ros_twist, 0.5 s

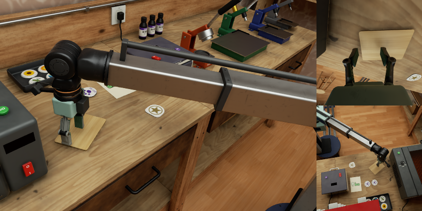R 679 -699 35, 0 0 -100, -86 -50 0, 60. Camera 940 -197 570, -61 -50 -61, -69 71 11

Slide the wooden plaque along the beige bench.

twist: {linear: {x: -0.077, y: -0.046, z: -0.007}, angular: {x: 0.00, y: 0.00, z: 0.00}}
gripper: {position: 0.060}
